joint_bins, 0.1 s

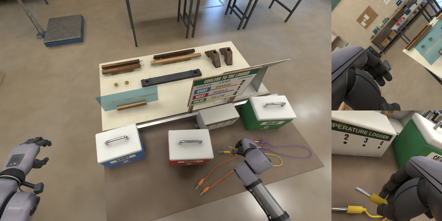R joints -26 27 110 -6 -60 64, 336 -444 862, 2 6 -100, 73 -68 -2, 7, tips 15 35 125, 21 58 126, 5 56 125, -12 43 56, -28 40 51. L joints -12 46 126 20 -50 20, 490 394 1075, 38 8 -92, -92 17 -36, 40, tips 15 -19 124, 23 -75 126, 5 -74 125, -13 -75 122, -34 -75 110. Torso joints 563. Base. Head -15 60. Camera 224 -17 1659, 48 -13 -87, -26 -97 0

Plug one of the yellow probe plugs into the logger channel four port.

134 126 124 122 120 137 0 128 128 128 128 128 128 128 128 128 128 128 128 128 128 128 128 128 128 128 128 128 107 128 128 128 128 128 128 128 128 128 128 128 128 128 128 128 128 128 128 128 128 128
